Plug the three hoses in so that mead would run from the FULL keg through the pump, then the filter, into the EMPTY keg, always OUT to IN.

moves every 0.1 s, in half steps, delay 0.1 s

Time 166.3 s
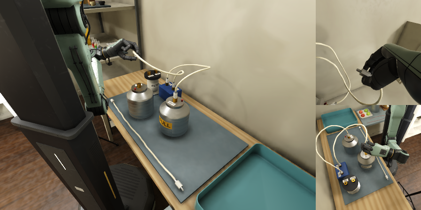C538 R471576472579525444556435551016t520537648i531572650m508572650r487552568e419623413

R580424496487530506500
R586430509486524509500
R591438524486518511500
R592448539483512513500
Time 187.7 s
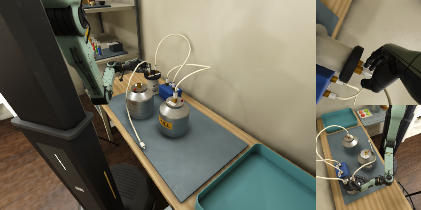C538 R480625523593512466535490593037t519529648i531585650m508586650r487550574e420620427

Ri500499500m500498500r500499505
hold
R489498506
R469492512502502500500
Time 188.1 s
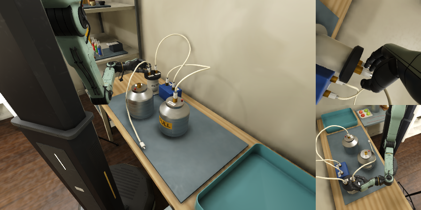C538 R479625523593512466535489593036t519529648i531584650m508584650r487549580e420620428

R450476517503502505500
R436452522506502509500
R437428518511502514500
R445410511515504517500
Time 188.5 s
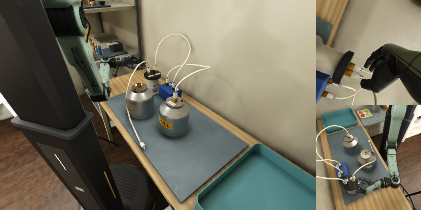C538 R467615527592520466537487592036t519529648i531583650m508584650r487549580e416618434

R455400503517504520500
R462396497516504522500
R469404492517504520500
R475418491515504517500
